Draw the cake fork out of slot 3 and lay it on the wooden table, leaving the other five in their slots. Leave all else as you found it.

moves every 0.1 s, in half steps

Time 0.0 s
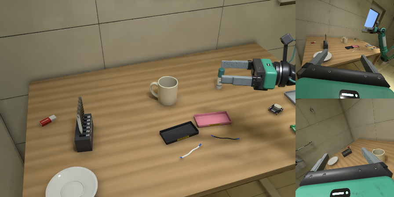C539 R549603406403507522523520595110e643677362 L468623295524508597597499476110e513672193

R501498497 L501498497
R501492497 L501492497
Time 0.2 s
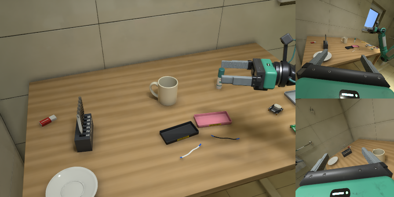C539 R549603406403507522523521595110e643677362 L468623295524508597597499476110e513672193

R501480497e498482501 L501480497e500482500
R504464498e499464498 L502464499e501464502
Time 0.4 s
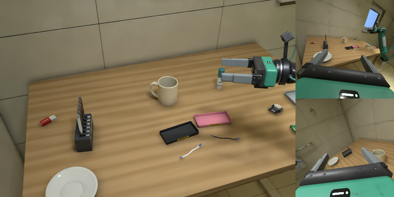C539 R549600406403507522523521595110e643675363 L468620295524508597597499476110e513671193

R503450497e501452502 L503450497e498452501
R503444497e499450513 L503444497e494452500
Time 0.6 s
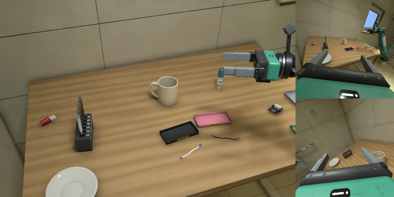C539 R549595406403507522523520595110e643670363 L468615295524508597597499476110e513666193

R501446497e498452512 L501446497e494454502
R501454497e498458501 L502456499e499456503
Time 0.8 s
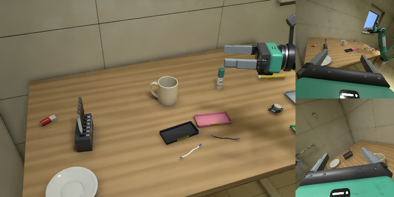C539 R549590406403507522523520595110e643665364 L468610295524508597597499476110e512661193

R501456497e499458498 L502458499e500458500
R503460497e500460496 L501460497e502458499
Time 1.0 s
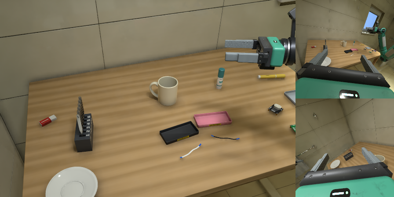C539 R549585406403507522523520595110e643661364 L468605295524508597597499476110e512657193

R503472497e501466487 L501472497e506466500
L503488497
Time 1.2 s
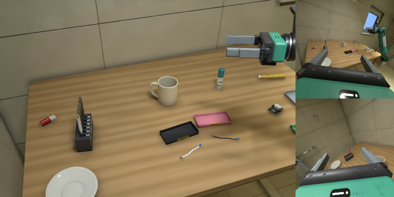C539 R549583406403507522523520595110e643657363 L468603295524508597597499476110e513653193

hold
R502498499 L501498497
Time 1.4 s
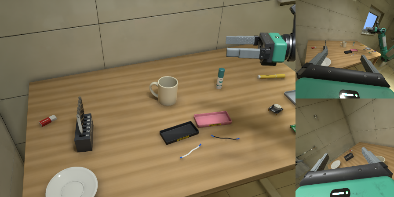C539 R549583406403507522523521595110e643657362 L468603295524508597597499476110e513653193

hold
hold
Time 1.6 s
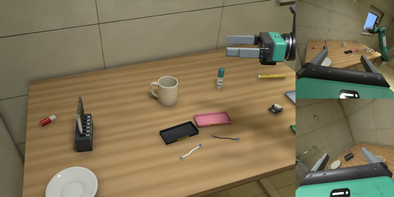C539 R549583406403507522523520595110e643657362 L468603295524508597597499476110e513653193

R482504499502498495500
R457510501502496488496
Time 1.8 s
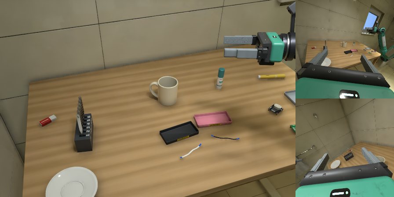C539 R546584406403509521522519596110e643656363 L468603295524508597597499476110e513653193

R431518505502494480500
R412524507504492474489
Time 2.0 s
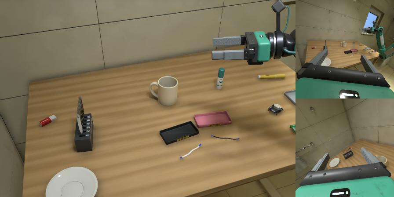C539 R538586407403517519521517596097e641653370 L468603295524508597597499476110e513652193

R401528507506492472500
R396530506505490470489
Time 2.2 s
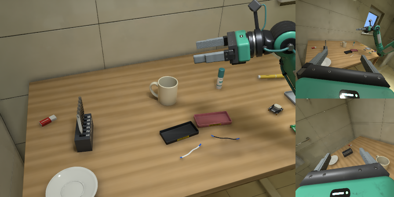C539 R527590408405526516520513597086e638648381 L468603295524508597597499476110e513652193

R396530506504490468500
R395530507504488468490
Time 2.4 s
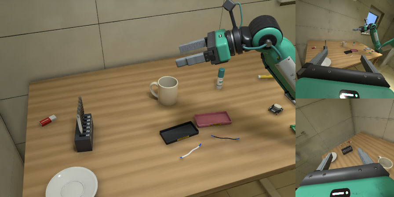C539 R516593409408537513517510598075e634640392 L468603295524508597597499476110e513652193

R395532507503488471500
R396532506503486471489
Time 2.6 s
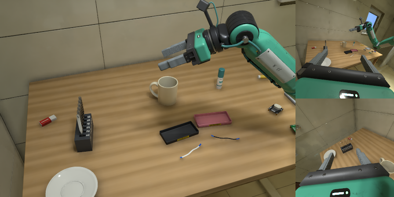C539 R505597410412546509514507599065e628631402 L468603295524508597597499476110e513652193

R402532504504486472500
R411530505502488473490
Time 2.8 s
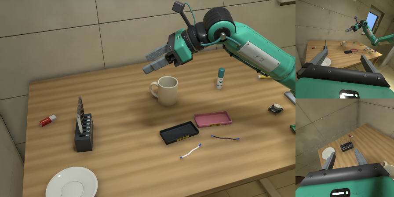C539 R494601411417555505509505599054e621621411 L468603295524508597597499476110e513652193

R415530505503488475500
R416530507503488475500e390482516
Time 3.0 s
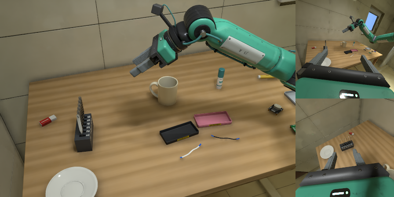C539 R486604412422563503506503600053e613614416 L468603295524508597597499476110e513653193

R411534505501486476489e370512494
R405540501500484474500e361512484
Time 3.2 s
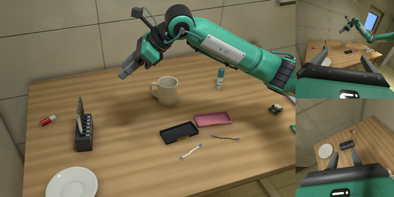C539 R476609413428570499501503600042e601615415 L468603295524508597597499476110e513653193

R402544500501482471496e363502477
R406550498501482471500
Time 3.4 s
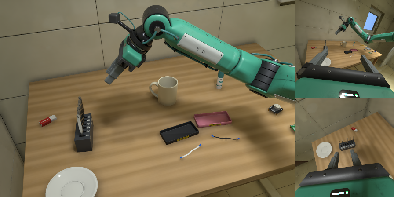C539 R466614414437577495495503600038e587615413 L468603295524508597597499476110e513652193

R412554496501484476500
R420560496500488480500
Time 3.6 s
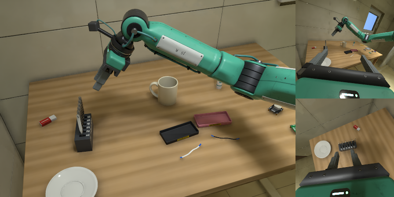C539 R456620414444582491490503599038e574614410 L468603295524508597597499476110e513652193

R437558494501492487500
R456548494
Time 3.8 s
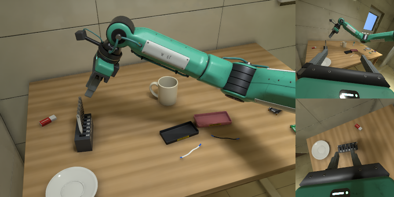C539 R450627414448585490487504599038e566613407 L468603295524508597597499476110e513652193

R476532495
R491514495
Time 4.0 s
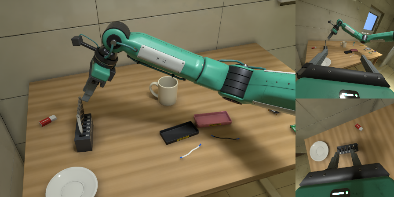C539 R448630414448585490487504599038e564614406 L468603295524508597597499476110e513652193

hold
hold
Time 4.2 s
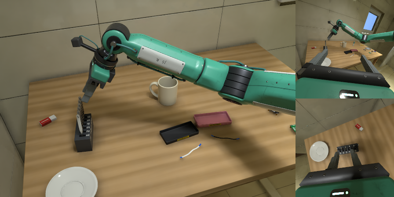C539 R448630413448585490487504599038e564615405 L468603295524508597597499476110e513652193

hold
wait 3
R505494496
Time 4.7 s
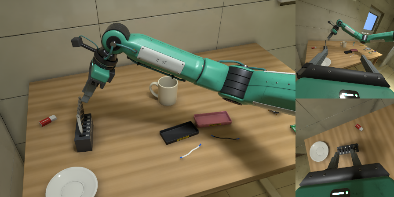C539 R448630413448585490487504599038e564615405 L468603295524508597597499476110e513652193

hold
R503494497
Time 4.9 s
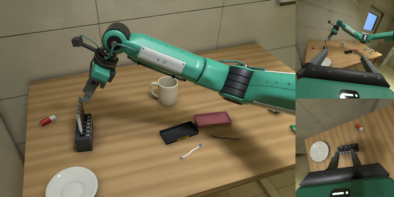C539 R448629413448585490487504599038e564615405 L468603295524508597597499476110e513652193

hold
hold
R495508498500498500481
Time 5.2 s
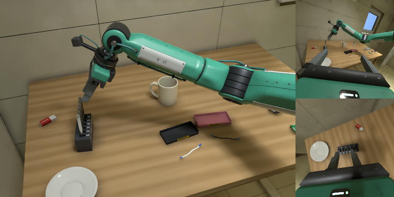C539 R448629413448585490487504599038e564614405 L468603295524508597597499476110e513652193

R488518498498498501470
R484526498
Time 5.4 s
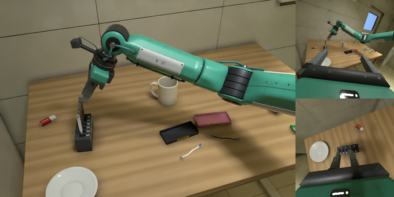C539 R447631413448585489487504599017e563615405 L468603295524508597597499476110e513652193

R482528499500498500500
R483526496
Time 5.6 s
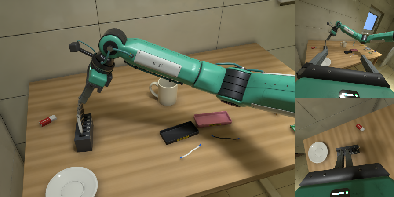C539 R445635413448585489486505599007e562616404 L468603295524508597597499476110e513652193

R487520495
hold
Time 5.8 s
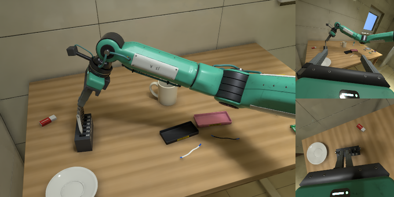C539 R443637413448585489486504599007e560616403 L468603295524508597597499476110e513652193

R499500498
hold
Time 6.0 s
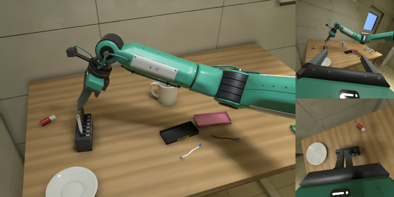C539 R443638413448585489486504599007e560616402 L468603295524508597597499476110e513652193

hold
hold
R498506496
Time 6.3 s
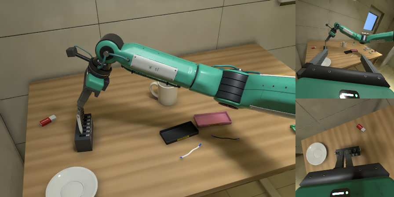C539 R443638413448584489486504599007e560616402 L468603295524508597597499476110e513652193

R495512498500502500500
R492516497
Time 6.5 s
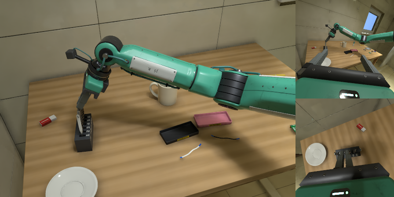C539 R442640413448585489487504599007e560616402 L468603295524508597597499476110e513652193

R492514497
R491512495
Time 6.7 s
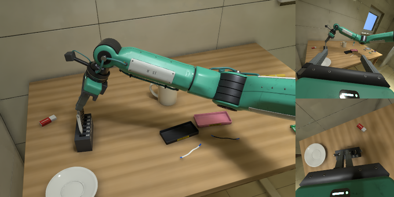C539 R441642413448585489487505599007e559617401 L468603295524508597597499476110e513652193

R492510497
R497506497
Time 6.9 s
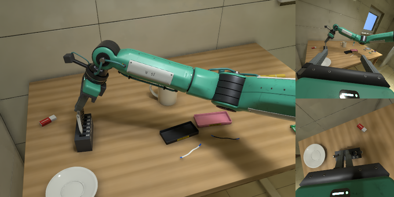C539 R440643413448585489487504599007e558617401 L468603295524508597597499476110e513652193

hold
hold
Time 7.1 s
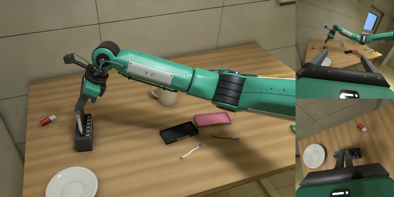C539 R440643413448585489487504599007e558617400 L468603295524508597597499476110e513652193

hold
R501496497500500500497
hold
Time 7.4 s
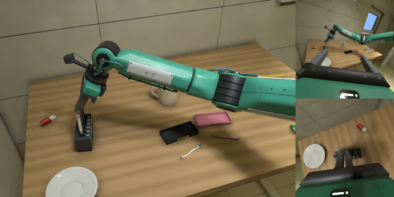C539 R440643413448585489487504599007e558617400 L468603295524508597597499476110e513652193

hold
R502498499
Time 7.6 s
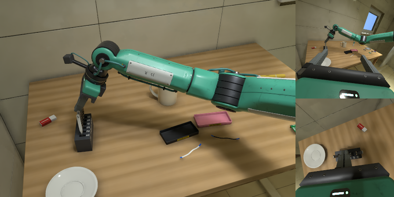C539 R440643413448585489487505599002e558617400 L468603295524508597597499476110e513652193

R502488499
R502468499
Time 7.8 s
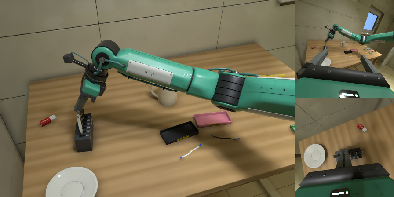C539 R440642413448585489487505599002e558617400 L468603295524508597597499476110e513652193

R502446499e485486500
R501430497
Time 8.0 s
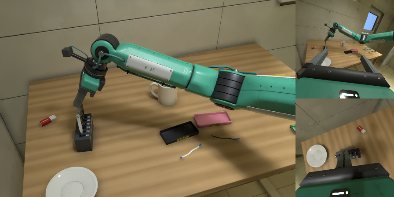C539 R440636413448585489487505599002e557615401 L468603295524508597597499476110e513652193

R506424498
R511426500
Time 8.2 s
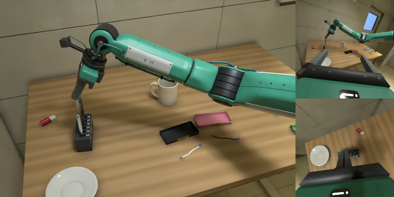C539 R440628413448585489487504599002e556613402 L468603295524508597597499476110e513653193

R524438501
R543456504
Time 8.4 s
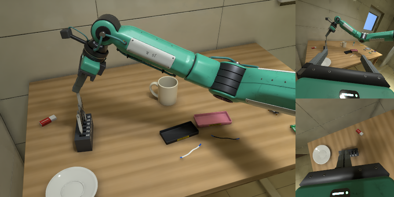C539 R443622413448585489487504599002e557610403 L468603295524508597597499476110e513653193

R562478502502504504500
R571496494503512507500
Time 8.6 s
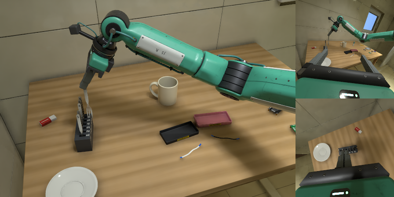C539 R450621414446584491489503599002e562611406 L468603295524508597597499476110e513653193

R573510478504520514500e588542518
R569520463505526517500
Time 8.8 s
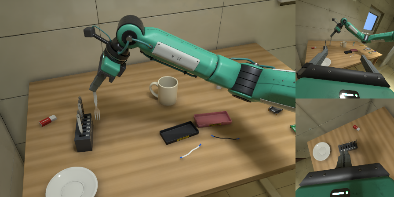C539 R457622411441581497497501600002e572615409 L468603295524508597597499476110e513653193

R560534451506528519500
R549542447505528522500
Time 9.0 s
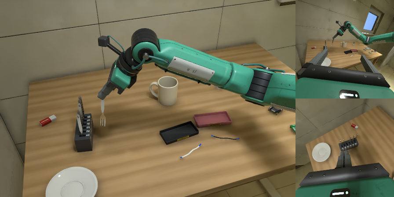C539 R463626406435576505507499600002e582620410 L468603295524508597597499476110e513652193

R538552452505526522500
R529560460502526521500
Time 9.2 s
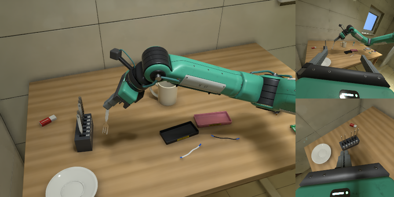C539 R467632401430571513517499599002e590625408 L468603295524508597597499476110e513652193

R520558470502520516500
R512548482501512513500
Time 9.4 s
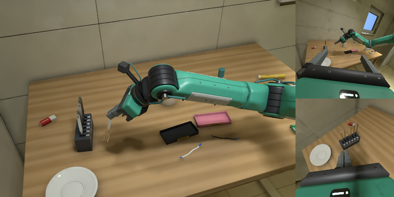C539 R469638399428567518524500597002e595630406 L468603295524508597597499476110e513652193

R506532493500506506500
R503514497
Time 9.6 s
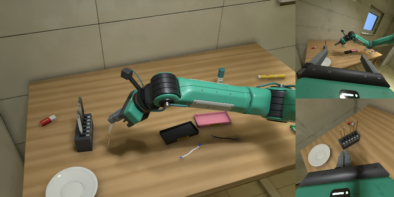C539 R469641399427565519525500597002e597632404 L468603295524508597597499476110e513652193

hold
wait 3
R501498497
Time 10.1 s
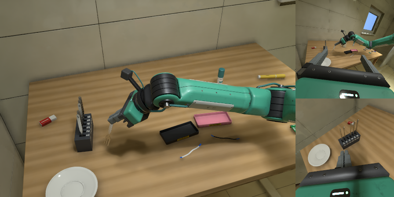C539 R469641399427565519525500597002e597632404 L468603295524508597597499476110e513652193

hold
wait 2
R505512496
